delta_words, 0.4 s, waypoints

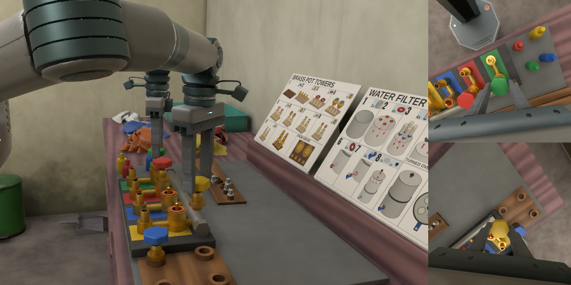R -24 286 768, 0 100 0, -51 0 -86, 50. L -158 322 1120, 0 100 -1, 0 1 100, 50. Base. Camera 1277, 1 25 97, 100 -4 0

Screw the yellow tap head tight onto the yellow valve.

R left 26 up 21 away 33 ccw 57 close 10 L away 1 cw 59 close 10 B500500500
